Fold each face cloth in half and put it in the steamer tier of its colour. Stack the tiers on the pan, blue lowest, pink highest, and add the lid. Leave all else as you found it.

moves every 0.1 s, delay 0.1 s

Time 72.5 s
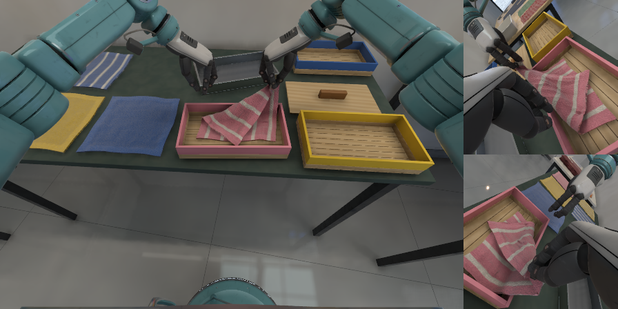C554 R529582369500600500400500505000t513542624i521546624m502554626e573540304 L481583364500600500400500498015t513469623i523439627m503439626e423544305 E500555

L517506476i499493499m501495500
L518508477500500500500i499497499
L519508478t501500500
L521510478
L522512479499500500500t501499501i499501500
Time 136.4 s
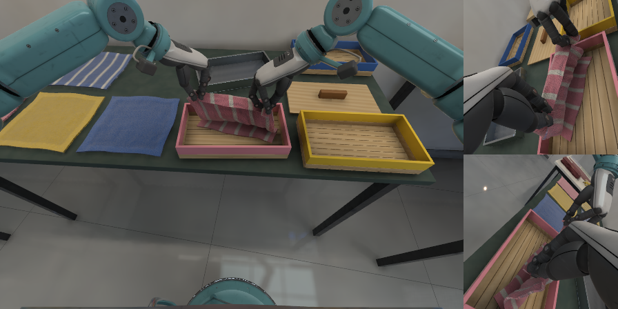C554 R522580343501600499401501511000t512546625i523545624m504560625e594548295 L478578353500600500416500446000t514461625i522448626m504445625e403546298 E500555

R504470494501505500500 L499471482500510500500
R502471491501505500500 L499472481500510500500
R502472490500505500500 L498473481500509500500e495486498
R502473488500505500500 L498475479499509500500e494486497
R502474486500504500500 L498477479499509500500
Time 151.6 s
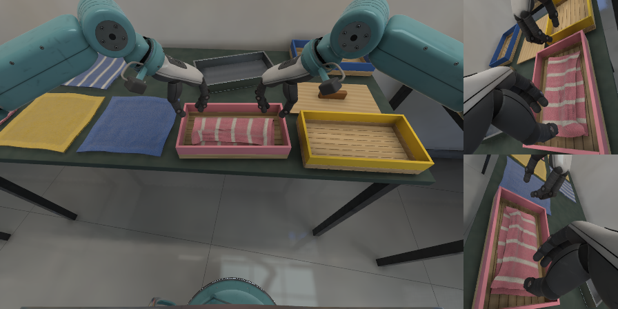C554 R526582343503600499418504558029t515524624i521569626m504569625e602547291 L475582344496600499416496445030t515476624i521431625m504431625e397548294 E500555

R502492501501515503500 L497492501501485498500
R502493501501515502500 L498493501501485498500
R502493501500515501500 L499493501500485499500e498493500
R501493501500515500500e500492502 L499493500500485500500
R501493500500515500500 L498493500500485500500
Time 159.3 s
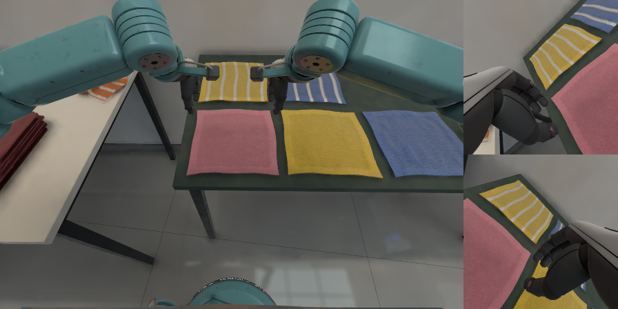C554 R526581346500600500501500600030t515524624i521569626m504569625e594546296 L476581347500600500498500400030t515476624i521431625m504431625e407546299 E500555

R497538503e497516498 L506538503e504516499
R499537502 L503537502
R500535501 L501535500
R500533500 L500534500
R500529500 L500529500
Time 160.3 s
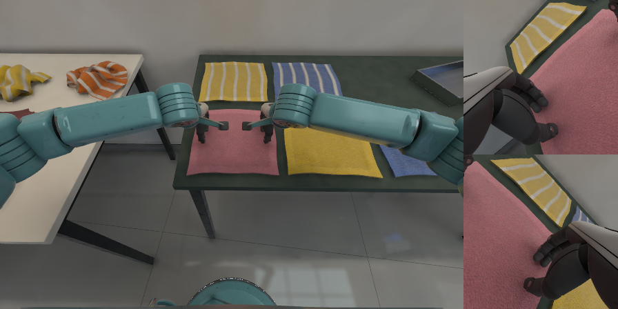C554 R525611348500600500502500600030t515524624i521569626m504569625e592560293 L479611349500600500498500400030t515476624i521431625m504431625e409561297 E500555

R500500500
R500501500 L500501500
R500503500 L500502500
R500504500 L500504500
R500503500 L500504500
R500503500 L500503500
R500503500 L500503500
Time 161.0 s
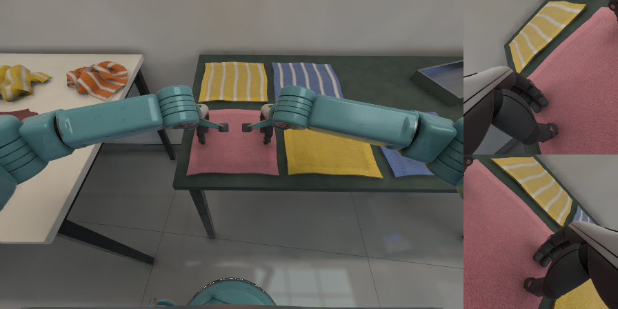C554 R525612348500600500502500600030t515524624i521569626m504569625e592561293 L479612349500600500498500400030t515476624i521431625m504431625e409561297 E500555

R500504500 L500503500
R500504500 L500504500
R500504500 L500504500
Ri500501500 Li500499501
hold
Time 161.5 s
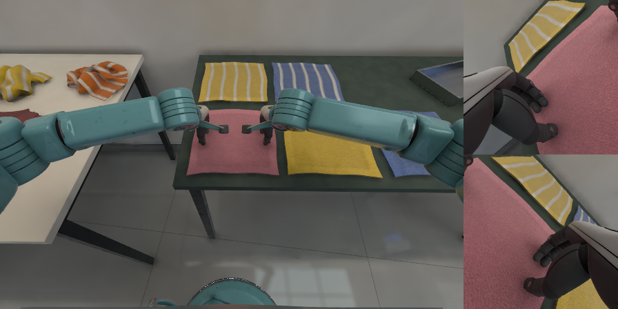C554 R525613348500600501502499600030t515524624i521569626m504569625e592561293 L479613349500600500498500400030t515476624i521431625m504431625e409562297 E500555

Rt500500501 L500504500m500499501
Ri500501500 Lt500499501
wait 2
Ri500501500m500500501 L500504500t500499500
hold
Rt501500500 Li500498500
Rt500504500i500498500m500497500 L500504500t500495499i500503500m500502500
Rt500507500i500496500m500495500 Lt500493500i500505500m500505500
Rm500494500 L500503500
Rt500503499i500495500 Lt500499500i500506500m500506500
Ri500495500m500493499 Li500507500m500506500
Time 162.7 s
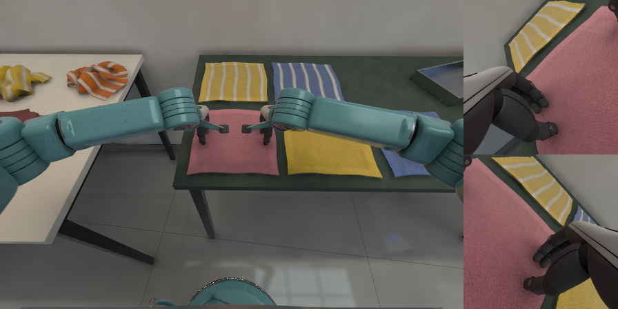C554 R525613348500600500502500600027t515525626i521567625m504567626e592561293 L479613349500600500498500400026t515474625i521433626m504433626e409562297 E500555

Ri500495500m500493499 Li500507500m500506500
R501503499i500494499 Li500508499m500507499
Ri500493500m500494500 Li500509499m500507499
Rm500494500 Li500508499m500507499
R500504500t500502500i500494500m500494500 L499504499i500507499m500506499
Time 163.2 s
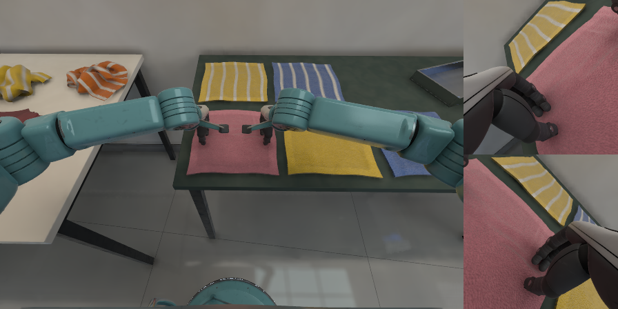C554 R525613348500600500502500600021t515525625i521561626m504561626e592561293 L479613349500600500498500400020t515476625i521442626m504440626e409562297 E500555

Ri500492499m500493499 Li500507499m500506499
R500504498i500492499m500498499 Li500507499m500506499
Ri500492499 Li500506499m500505500
Ri500493499 Li499506498m500505500
Ri500492498 Lm500505500
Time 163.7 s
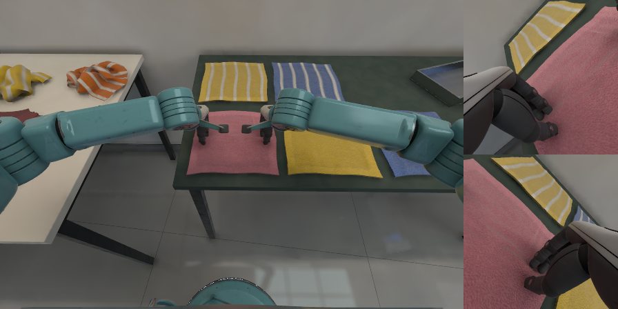C554 R525613348500600501502499600014t515526625i521554626m504557626e592561293 L479613349500600500498500400012t515476625i522449626m504447625e409562297 E500555

Rt501510498i499493497m500496499 Lm500506500
Rt502517496i498490496m500494498 Lt501488497i499505498m500502498
Rt502522494i498489495m500492497 Lt501481496i499509497m501504497
R501504500 Lt502476493i499512495m501505496
Rt502518494i499488495m501496498
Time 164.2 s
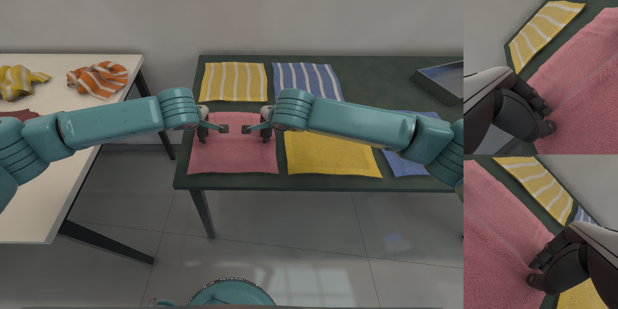C554 R525613348500600500502500600003t515532624i520549625m504551624e592561293 L479613349500600500498500400002t515469624i521452625m504452624e409562297 E500555

Rm501497499 L500504500i498513494
Lm500503499
Rt502518494i500487494m500497499 L500504500t501483495
Rm500497499 Lm500503499
Li497513494m500503499
Lm500504499
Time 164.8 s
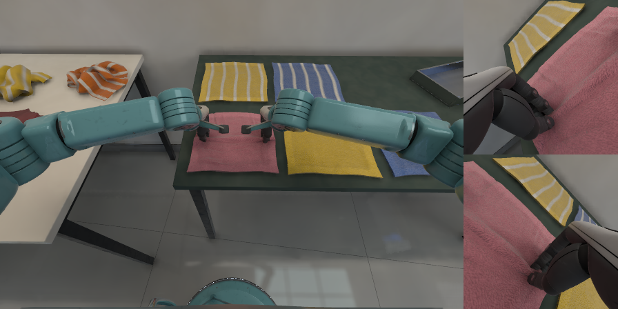C554 R525613348499600500502500600001t513533624i517549625m505549623e592562293 L479613349501600500498500400000t515465624i523452625m504454623e410562297 E500555

hold
Lt503483494
L499504500
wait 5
R502499500 L499500500
R502495500 L499496500
R502491501t503518494 L500491500
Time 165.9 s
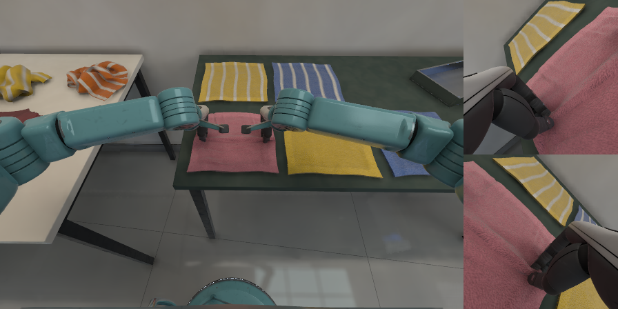C554 R525612348500600500502500600001t514533624i517549625m505549623e592561293 L479612349500600500498500400000t515465624i517453624m504455624e409561297 E500555

R501487501 L500487500t502486495
R500485500500500499500 L500486500
R500486500 L500486500
R499490500 L500489500500500501500
R500496500 Li502508496m501499499
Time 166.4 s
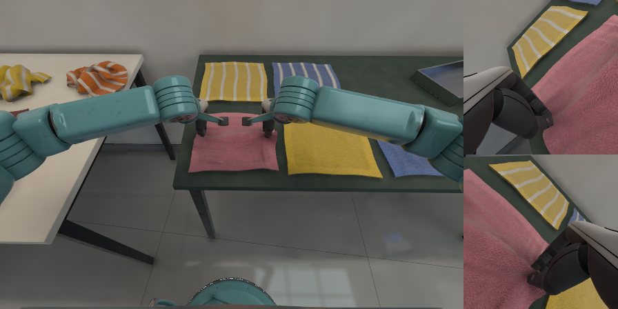C554 R525606348501600500502500600000t514533624i517549625m505549623e592558294 L479606349500600500498500400000t515463623i518454624m504456623e409559298 E500555

R500499500
hold
L500500500t501491497i501506497m500499500
R500502499t503514495i503490496m500501500 L500502500t501496498i501502499m500497501
R500506499t502502499i503503500m499512502 L500505499t500507501i502487503m499488502
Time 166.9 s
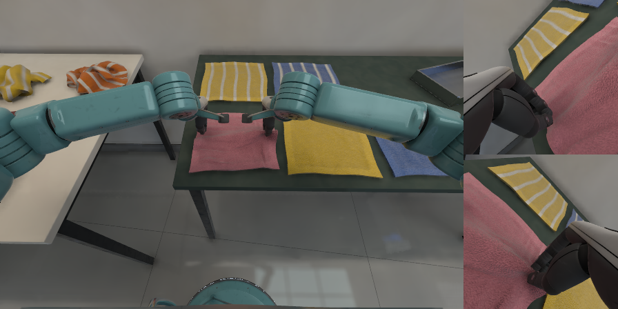C554 R525605348501600500502500600001t514533624i518549625m505549623e592558294 L479605349499600500498500400000t515461623i520452624m505453624e409559298 E500555

R501508499t501489501i503523502m500519502 L500508498t500519502i501478502m499479502
R501508498500500501500t500485501i500525501m500522502 L500509498500500499500t499522502i501475501m499478501
R501506498t500484501i500522500m500516501 L500506499t500516501m500485500
Rt500491500m500510500 Li500490499m500489500
Rt500497500
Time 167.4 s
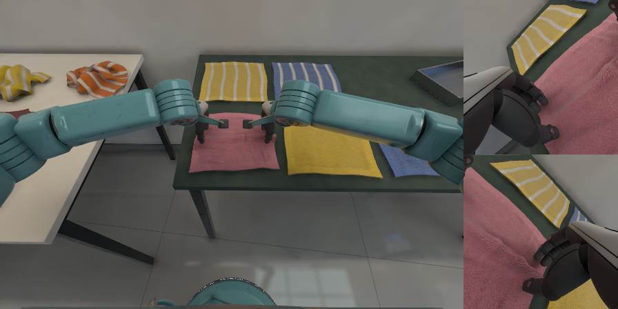C554 R525608347500600500502500600040t515519624i521574626m504573626e593560293 L479608348500600500498500400040t515482624i522425626m504428625e409560297 E500555

L500501500t501500500i499499499
Lt500499500
Lt500499500
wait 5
R500506501 L501505500
R500510501 L501509500
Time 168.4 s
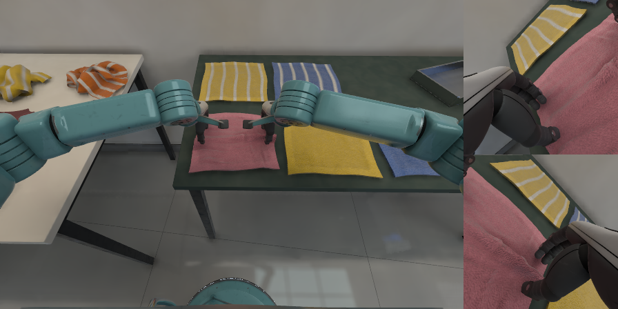C554 R525609347500600500502500600042t515518625i521575625m504575625e593560293 L479609348500600500498500400042t515482624i521425625m504425625e409561297 E500555

R500508500 L500508500
R500503500 L499503501501499500500
hold
L500500500500500500500
hold
R500501500 L500501500
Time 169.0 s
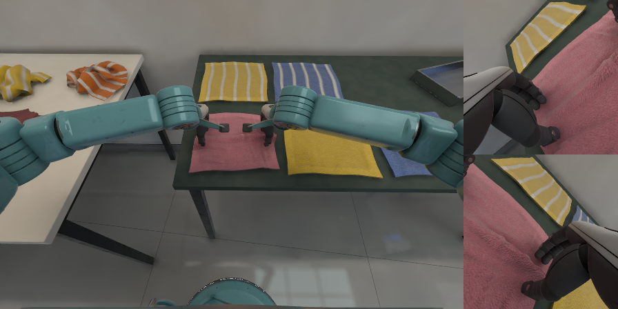C554 R525611347500600500502500600042t515518625i521575625m504575625e592561292 L479611348500600500498500400042t515482624i521425625m504425625e409562297 E500555

R500503500 L500502500
R500504500 L500504500
R500503500 L500504500
R500503500 L500504500
R500504500 L500503500
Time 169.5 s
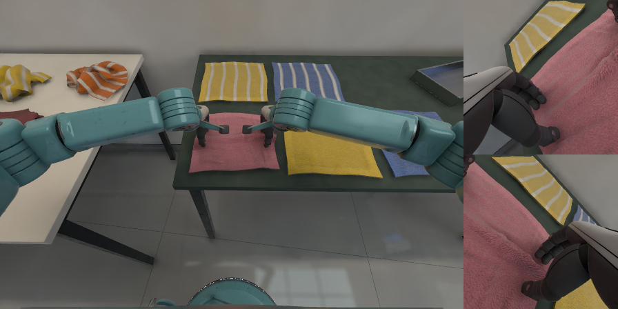C554 R525613347500600500502500600042t515518625i521575625m504575625e592562292 L479613348500600500498500400042t515482624i521425625m504425625e409563296 E500555

R500504500 L500504500
L500504500
Ri501500500 Li501500501
R500504500 L500504500
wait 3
Rt500506500i500495500m500496500 Lt500495500i500506500m500505500
hold
Rm500496500 Li500507499
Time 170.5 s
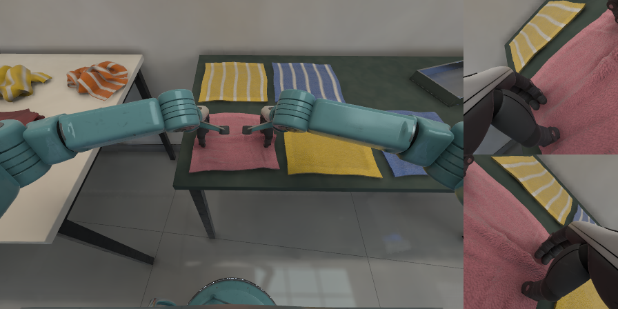C554 R525613348500600501502499600040t515518625i521573626m504574625e592562292 L479613349500600501499501400040t515481625i521427626m504426625e410563297 E500555

Rt500501500i500495500m500495500 L500504499t500494500i500508499m500505500
R500503499i500495500m500495500 Lm500505500
Ri500495500m500495500 Lt501494500i500505500m500506500
R500504499i500494500m500495500 Lt501499499i500505500m500501499
Ri500493500m500495500 Li500505500
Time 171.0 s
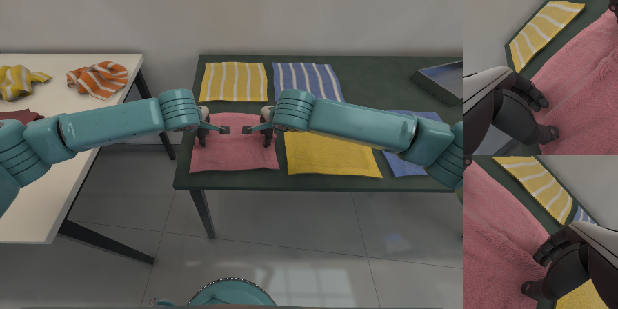C554 R525613347500600500502500600036t515518625i521569626m504569625e592562292 L479613348500600501498501400033t515480625i521434626m504429626e410563297 E500555

Ri500493500m500495500 Li500506500
R500504499i500492499m500494499 L500503499i500507499
Ri500491499m500494500 Li500503499
Ri500496499m500494500 L500504499t501492499i499507498m500502500
Rm500495500 Lt501485497i499510496m501504499
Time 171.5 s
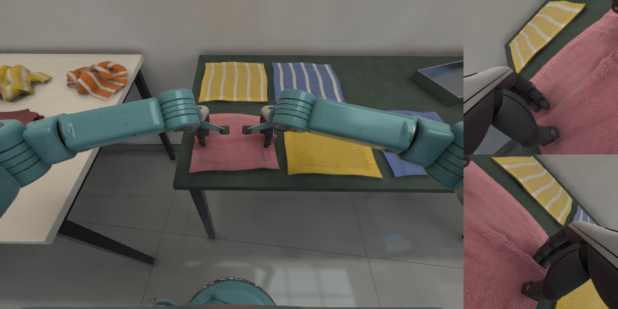C554 R525613348500600501502499600030t515517625i522562626m504563626e592562292 L479613348500600501498501400032t515480624i521437626m504429625e410563296 E500555

Rm500494499 Lt502480496i499513496m501506499
Rt500504499i499497499m500498499 Li500511496
Rt501511498i499493498m500496498 L500503499t501489498i500507498m500505499
Rt501518497i499489497m500495498 L500504499i500507498m500505499
R500504499t502522495i499487495m500493497 Lt500492498m500505499
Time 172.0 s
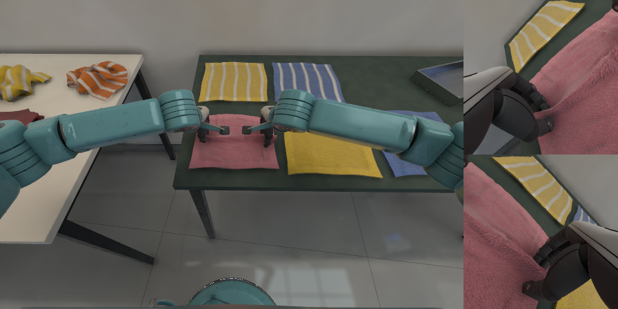C554 R525613347500600500502500600020t515523624i521557625m504559625e592562292 L479613348500600501498501400010t516465622i521446623m504435624e410563296 E500555

Rt502518496m500494498 Lt500491498i499508498m500505500
R500504500t501513497i500493498m500494499 Lt500490497i499509497
Rm500496499 Lt501489497m500505499
Rt501511497i500493498m500495499 Li499510497m500505499
R501504500t501512496i499491497m500494498
Lt501488496i500511496m500504499
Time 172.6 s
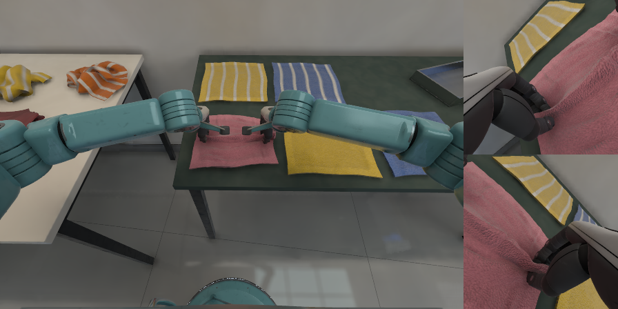C554 R525613347500600500502500600005t516533623i521551623m504555624e592563292 L479613349500600501498501400007t516465623i521447624m504439624e410563296 E500555

Rt501513496m501494498 Lt501487496i500511496m500504499
R501505499i500491497m501494498 Li500512496
Rt501514496i500490497
Rm500494498 Lt500486496m500502500
Rt501515495 Lt500485495i498512495m500502500
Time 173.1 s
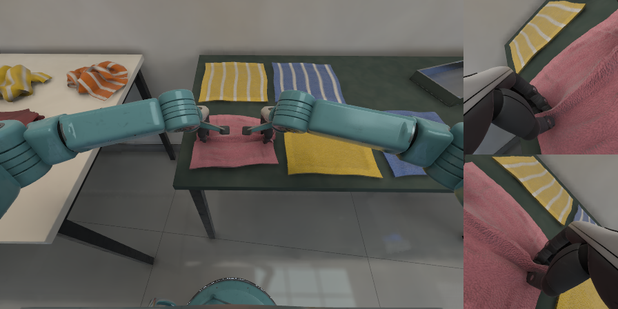C554 R525613348500600501502499600003t516533623i520550624m504552624e592563292 L479613349500600501499501400004t516465623i522449625m504443623e410563297 E500555

R500505499t501516495i499490496m500494498 L500504498i498512495m500503500
Rm500494498 Lt500484495i498513495
R501504499i500489496
Rt502517495i500489496m501494498 Li498514495m500503499
R501505499m501494498 Lt500483494
Rt501518495m501494498 Li497514494m500503499
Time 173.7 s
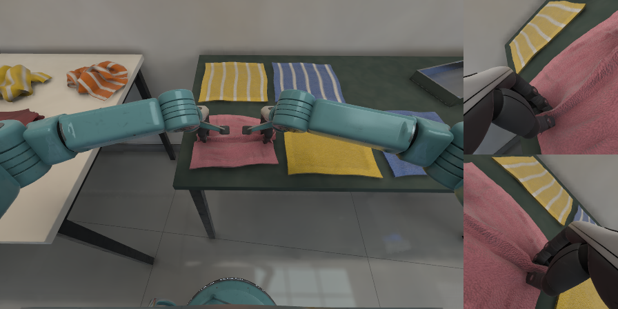C554 R525613348500600501502499600002t516532624i521548625m504550625e592562292 L479613348500600501499501400003t517465624i523449626m504445624e410563296 E500555

Rt501519494i499489495m500493497 Li496514494m500503499
Lt501482494m500504499
R501504498i499488495 Li498515494
Lt503482494
R501505499 L497505500
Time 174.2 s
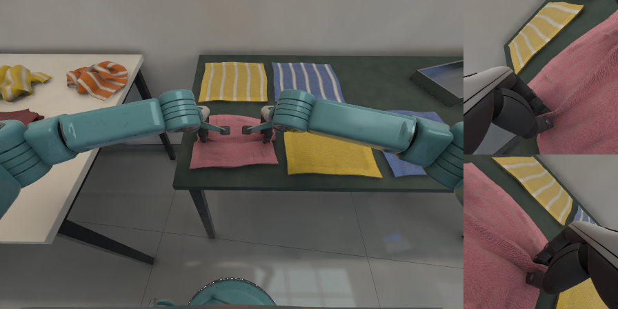C554 R525613348499600501502499600002t515532624i520549625m503549625e592562292 L480613348501600501498501400002t513465624i517449625m504446624e410563296 E500555

Rt502520494 Li503515494
Ri501488495
Rm501493497
hold
R501505499t502521493i501487494
hold
Rm502493497
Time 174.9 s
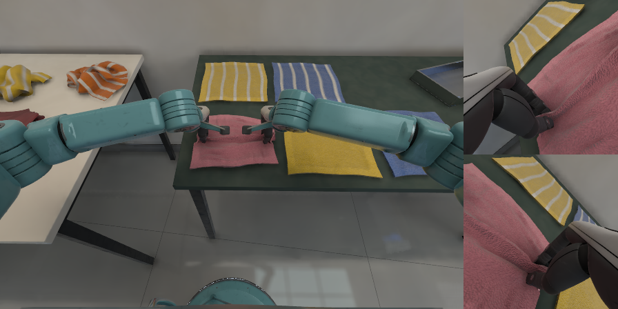C554 R525613348499600501502499600002t515532624i518549625m503549625e592563292 L479613348501600501498501400002t514465624i518449626m504446624e410563297 E500555

R501504499 L498503500
R501501499499500499500 L498501500
R501499499 L499499500
R500496499 L499496499
R500493499 L499493499
R500491500 L499491500500500501500
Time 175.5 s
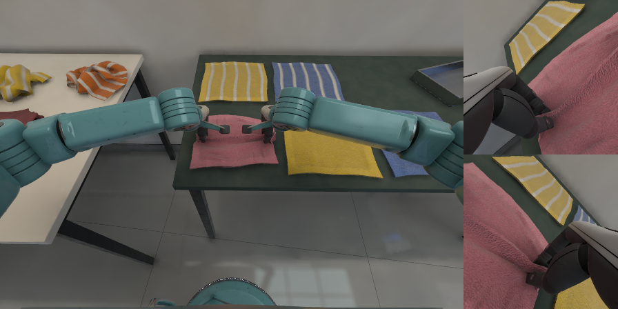C554 R525612347500600500502500600001t515532624i518549625m504548626e592562292 L479612348500600500498500400002t514465624i518449626m504446624e409562296 E500555

R500490500 L500489501
R500489500 L501489501
R500489500 L500489500499500500500
R500488500 L500488500
R500487501 L500487500
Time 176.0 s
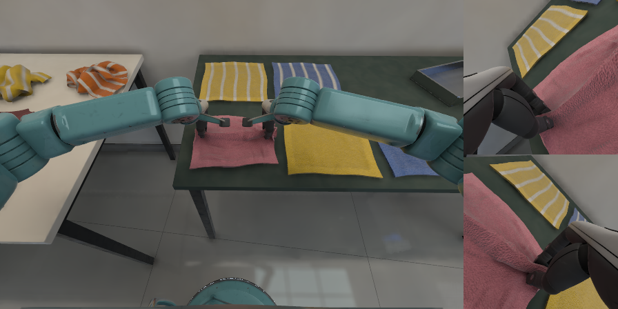C554 R525606347500600500502500600001t515532624i518549625m504548626e592559293 L479606348499600499498499400002t514465624i518449626m504446624e410560298 E500555

R500486501 L500486500
R500486500499500499500 L500485500
R500484500 L500484500
R500482500 L501482500
R500481500e501488503 L500481500e500488503
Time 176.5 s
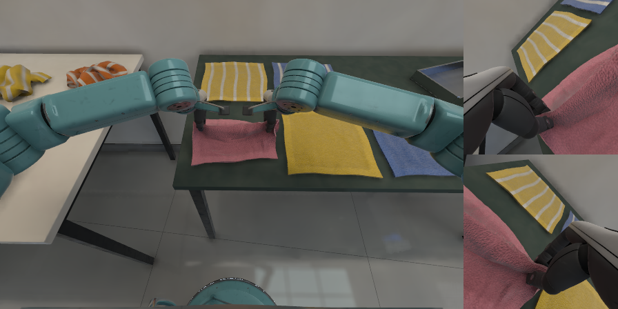C554 R525598347501600499502501600001t515532624i518549625m504548626e592555294 L479598348499600499498499400002t514465624i518449626m504446624e410556299 E500555

R500480500e501487503 L500480500e500486503
R500478500e500488503 L500478500
R499476500e499488503 L500477500
R499475500 L500475501
R500474501 L500474500
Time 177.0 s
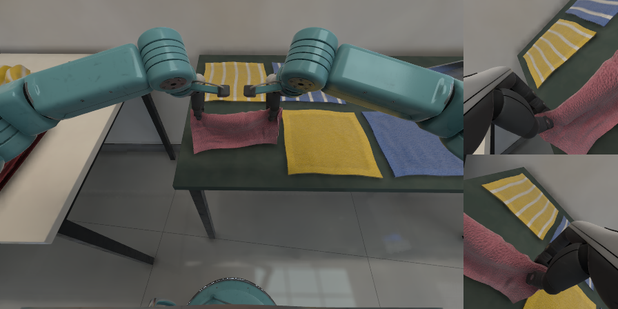C554 R525586347501600499502501600001t515532624i518549625m504548626e592549296 L479587348499600499498499400002t514465624i518449626m504446624e410549300 E500555

R500474500 L501474500
R499472500 L501472500
R500471501 L500471500
R500478501 L500477500
R500489500 L500489501
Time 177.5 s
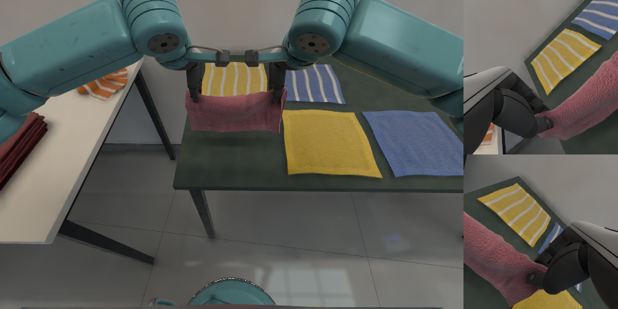C554 R525572348501600499502501600001t515532624i518549625m504548626e590542298 L479572348499600499498499400002t514465624i518449626m504446624e412543302 E500555

hold
L500501500
hold
hold
hold
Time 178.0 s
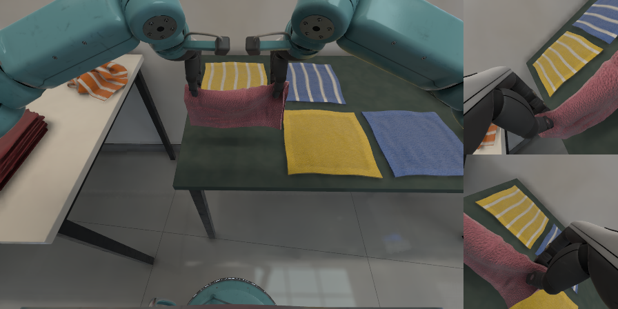C554 R525570347501600499502501600001t515532624i518549625m504548626e590542298 L479571348499600499498499400002t514465624i518449626m504446624e412542302 E500555

hold
B500497500
B499493500
B498488500
B497482501
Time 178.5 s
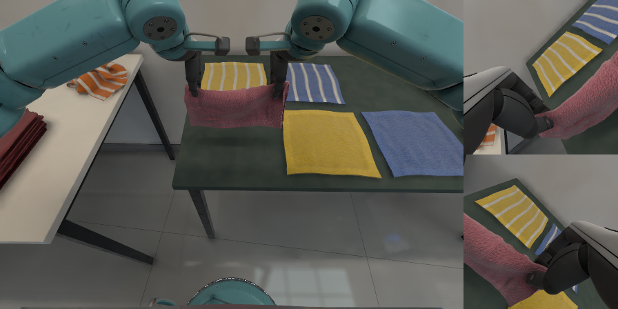C554 R525571347501600499502501600001t515532624i518549625m504548626e591542298 L479571348499600499498499400002t514465624i518449626m504446624e413542302 E500555

B496477501
B495472501
B495468501
B494463501
B493459501
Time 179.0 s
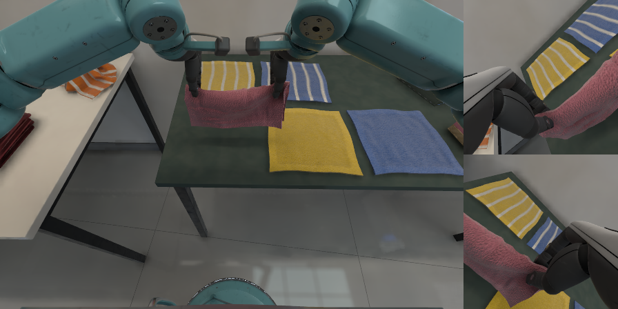C554 R525571347501600499502501600001t515532624i518549625m504548626e593542298 L479571348499600499498499400002t513465624i518449626m504446624e414542302 E500555

B493455502
B492451502
B491447502
B491443501
B491440501
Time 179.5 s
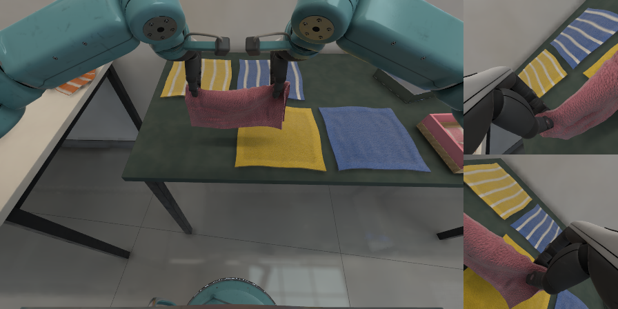C554 R525571347501600499502501600001t515532624i518549625m504548626e590542298 L479571348499600499498499400002t513465624i518449626m504446624e412542302 E500555

B490438502
B489436503
B489433502
B489431502
B489429502
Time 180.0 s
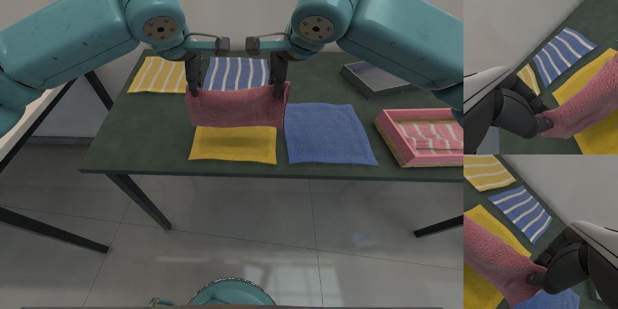C554 R525571347501600499502501600001t515532624i518549625m504548626e594542297 L479571348499600499498499400002t513465624i518449626m504446624e416542301 E500555

B489428502
B488428502
B488428503
B488427503
B488427502
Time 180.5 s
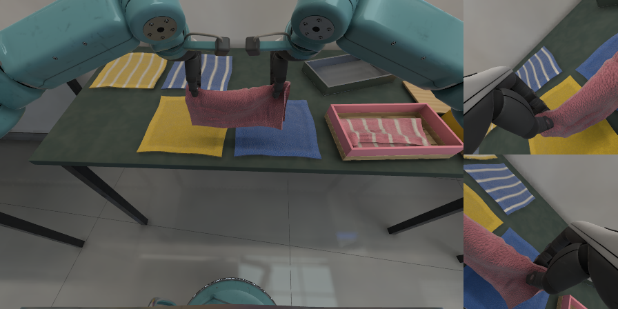C554 R525571347501600499502501600001t515532624i518549625m504548626e590542298 L479571348499600499498499400002t513465624i518449626m504446624e412542302 E500555

B489428502
B489429502
B489431502
B489432502
B489434502
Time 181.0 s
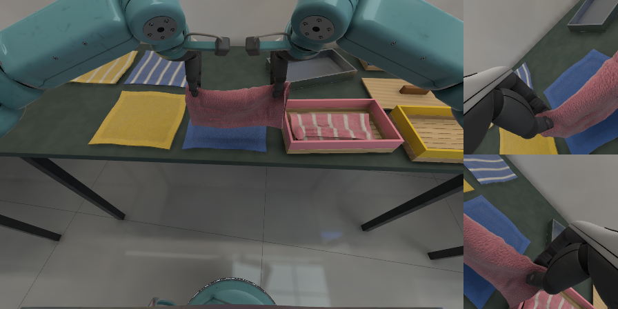C554 R525571347501600499502501600001t515532624i518549625m504548626e590542298 L479571348499600499498499400002t513465624i518449626m504446624e412542302 E500555

B490437502
B490440502
B491443502
B491446502
B492449502
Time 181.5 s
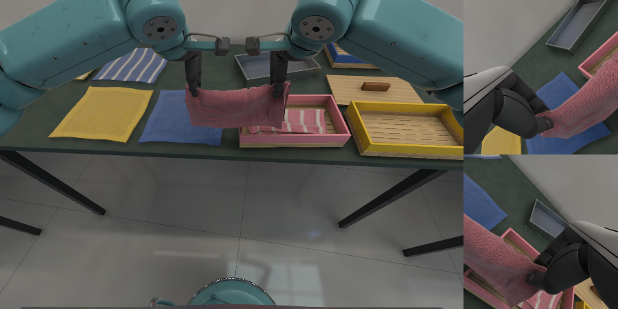C554 R525571347501600499502501600001t515532624i518549625m504548626e593542297 L479571348499600499498499400002t513465624i518449626m504446624e414542302 E500555

B493453502
B493457501
B493462501
B494466501
B496471501
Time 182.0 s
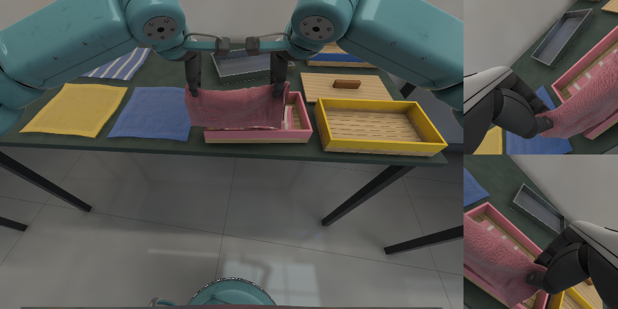C554 R525571347501600499502501600001t515532624i518549625m504548626e592542298 L479571348499600499498499400002t513465624i518449626m504446624e413542302 E500555

B497476501
B497481501
B497486500
B498491500
B499496500
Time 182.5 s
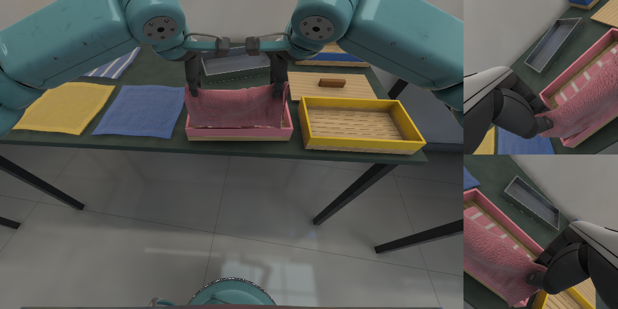C554 R525571347501600499502501600001t515532624i518549625m504548626e590542298 L479571348499600499498499400002t513465624i518449626m504446624e412542302 E500555

hold
hold
hold
hold
hold
